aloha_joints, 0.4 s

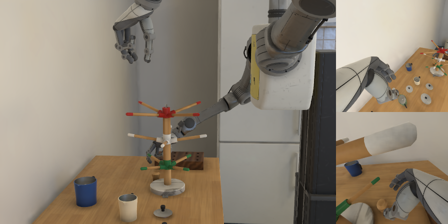R joints 2 56 -32 90 -109 16 -148, 519 -301 83, 14 62 -77, 97 -25 -2, 61, tips 12 12 134, 26 89 136, 7 90 135, -11 43 72. L joints 86 116 -65 125 127 -60 10, 462 396 596, -11 -23 -97, -91 42 0, 29, tips 15 -28 134, 25 -73 135, 7 -74 135, -11 -44 72. Torso joints 904. Base. Camera 283 1379 647, 11 -98 -19, -99 -11 -2
[1.496, 2.021, -1.129, 2.179, 2.217, -1.041, 0.171, 0.28, 0.015, -0.028, 0.134, 0.025, -0.073, 0.135, 0.007, -0.074, 0.135, -0.011, -0.044, 0.072, 0.033, 0.985, -0.557, 1.579, -1.894, 0.280, -2.579, 0.59, 0.012, 0.012, 0.134, 0.026, 0.089, 0.136, 0.007, 0.090, 0.135, -0.011, 0.043, 0.072, 0.904, 0.000, 0.000, 0.000]

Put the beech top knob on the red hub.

[1.496, 2.021, -1.129, 2.179, 2.218, -1.041, 0.171, 0.29, 0.015, -0.028, 0.134, 0.025, -0.073, 0.135, 0.007, -0.073, 0.135, -0.011, -0.044, 0.072, 0.028, 0.978, -0.571, 1.565, -1.869, 0.232, -2.611, 0.59, 0.012, 0.012, 0.134, 0.026, 0.089, 0.136, 0.007, 0.090, 0.135, -0.011, 0.043, 0.072, 0.904, 0.000, 0.000, 0.000]
